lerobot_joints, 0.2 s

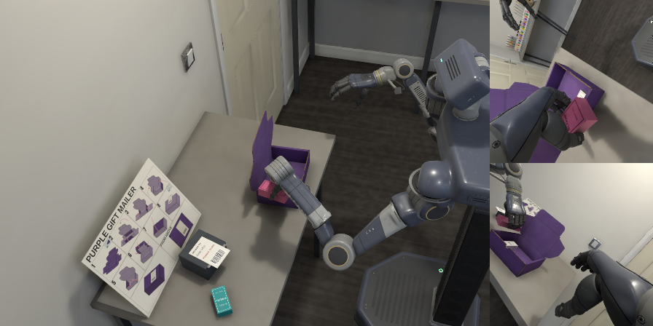R joints 98 29 -56 125 78 -76 -29, 420 -289 1064, 52 24 -82, 74 35 57, 87, tips 15 -4 124, 21 97 125, 4 98 125, -12 98 122, -28 98 106. L joints 29 59 -48 80 67 -93 -74, 561 125 983, 37 10 -92, 16 97 17, 48, tips 16 -13 124, 21 -76 125, 4 -76 126, -13 -76 122, -27 -73 109. Torso joints 587. Base. Camera 163 1187 2377, 29 -61 -74, -94 -33 -9
{"right_j1.pos": 98.0, "right_j2.pos": 29.2, "right_j3.pos": -55.7, "right_j4.pos": 125.4, "right_j5.pos": 78.1, "right_j6.pos": -75.6, "right_j7.pos": -28.8, "right_grip.pos": 90, "right_thumb_x.pos": 14.7, "right_thumb_y.pos": -3.7, "right_thumb_z.pos": 124.3, "right_index_x.pos": 21.0, "right_index_y.pos": 97.5, "right_index_z.pos": 125.4, "right_middle_x.pos": 4.0, "right_middle_y.pos": 98.1, "right_middle_z.pos": 125.4, "right_ring_x.pos": -12.1, "right_ring_y.pos": 98.2, "right_ring_z.pos": 121.5, "right_little_x.pos": -28.0, "right_little_y.pos": 97.9, "right_little_z.pos": 105.8, "left_j1.pos": 28.5, "left_j2.pos": 59.3, "left_j3.pos": -47.6, "left_j4.pos": 80.1, "left_j5.pos": 67.0, "left_j6.pos": -92.6, "left_j7.pos": -74.1, "left_grip.pos": 50, "left_thumb_x.pos": 15.6, "left_thumb_y.pos": -13.3, "left_thumb_z.pos": 124.4, "left_index_x.pos": 21.3, "left_index_y.pos": -75.7, "left_index_z.pos": 125.3, "left_middle_x.pos": 3.8, "left_middle_y.pos": -76.0, "left_middle_z.pos": 125.5, "left_ring_x.pos": -12.9, "left_ring_y.pos": -76.0, "left_ring_z.pos": 121.8, "left_little_x.pos": -27.5, "left_little_y.pos": -72.5, "left_little_z.pos": 109.3, "t1.pos": 587.3, "forward.pos": 0.0, "left.pos": 0.0, "turn_left.pos": 0.0}

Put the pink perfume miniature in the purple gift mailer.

{"right_j1.pos": 98.0, "right_j2.pos": 29.2, "right_j3.pos": -55.7, "right_j4.pos": 125.4, "right_j5.pos": 78.1, "right_j6.pos": -75.6, "right_j7.pos": -28.8, "right_grip.pos": 90, "right_thumb_x.pos": 14.6, "right_thumb_y.pos": -3.7, "right_thumb_z.pos": 124.3, "right_index_x.pos": 21.1, "right_index_y.pos": 97.9, "right_index_z.pos": 125.3, "right_middle_x.pos": 4.0, "right_middle_y.pos": 98.2, "right_middle_z.pos": 125.4, "right_ring_x.pos": -12.1, "right_ring_y.pos": 98.1, "right_ring_z.pos": 121.6, "right_little_x.pos": -28.0, "right_little_y.pos": 99.0, "right_little_z.pos": 105.0, "left_j1.pos": 23.0, "left_j2.pos": 58.7, "left_j3.pos": -48.4, "left_j4.pos": 82.0, "left_j5.pos": 63.7, "left_j6.pos": -88.0, "left_j7.pos": -66.6, "left_grip.pos": 34, "left_thumb_x.pos": 15.5, "left_thumb_y.pos": -25.7, "left_thumb_z.pos": 122.9, "left_index_x.pos": 21.2, "left_index_y.pos": -68.5, "left_index_z.pos": 124.3, "left_middle_x.pos": 3.9, "left_middle_y.pos": -72.3, "left_middle_z.pos": 124.9, "left_ring_x.pos": -12.3, "left_ring_y.pos": -74.9, "left_ring_z.pos": 121.5, "left_little_x.pos": -27.4, "left_little_y.pos": -72.4, "left_little_z.pos": 109.3, "t1.pos": 587.5, "forward.pos": 0.0, "left.pos": -0.2, "turn_left.pos": 0.0}
